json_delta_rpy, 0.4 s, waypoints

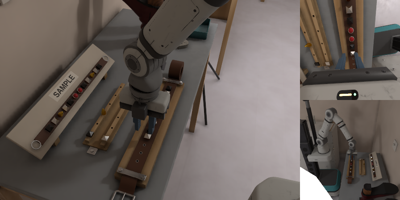R 445 -187 60, 1 0 -100, -100 10 -1, 27. Camera 329 241 586, 17 -70 -70, -97 -24 1

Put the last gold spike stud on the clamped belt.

{"arm": {"position": {"x": 67.8, "y": -24.4, "z": 0.0}, "rotation": {"roll": -0.2, "pitch": 0.2, "yaw": 0.0}}}
